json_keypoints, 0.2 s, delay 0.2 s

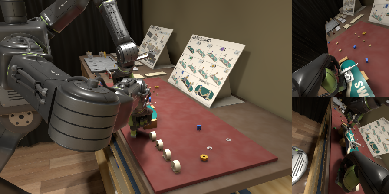R 337 -170 15, -1 0 -100, 45 89 0, 2, tips 17 33 107, 18 58 108, 7 44 68, -10 41 61, -21 40 55. L 386 79 73, 8 1 -100, 4 -100 0, 11, tips 18 -29 106, 18 -65 108, 6 -43 74, -10 -41 66, -21 -39 59. Base. Camera 136 -851 425, 31 88 -36, 94 -34 -1
{"right": {"points": [338.5, -170.2, 134.9, 332.4, -180.2, 15.0, 342.6, -160.2, 14.9], "thumb": [17.2, 33.3, 106.5], "index": [18.3, 57.7, 108.2], "middle": [6.6, 43.8, 68.5], "ring": [-9.9, 41.2, 61.0], "little": [-21.4, 40.2, 55.2]}, "left": {"points": [376.4, 78.0, 193.0, 386.6, 63.6, 73.3, 385.5, 94.2, 73.4], "thumb": [17.5, -28.8, 106.5], "index": [17.9, -65.4, 107.9], "middle": [6.1, -43.4, 74.2], "ring": [-9.6, -40.6, 66.4], "little": [-21.0, -39.1, 59.5]}, "base": [0.0, 0.0, 0.000]}

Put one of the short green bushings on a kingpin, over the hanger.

{"right": {"points": [343.1, -159.9, 201.4, 337.0, -168.1, 81.4, 347.7, -151.2, 81.4], "thumb": [17.2, 35.2, 105.4], "index": [18.4, 54.5, 106.7], "middle": [6.5, 43.8, 69.1], "ring": [-10.1, 40.5, 61.3], "little": [-21.1, 40.1, 55.1]}, "left": {"points": [380.5, 101.7, 225.9, 387.7, 85.5, 106.2, 389.9, 117.5, 106.3], "thumb": [17.5, -27.7, 106.5], "index": [17.9, -66.4, 107.9], "middle": [6.5, -43.9, 74.1], "ring": [-9.6, -40.6, 66.5], "little": [-21.6, -38.8, 59.5]}, "base": [0.1, 0.0, 0.000]}
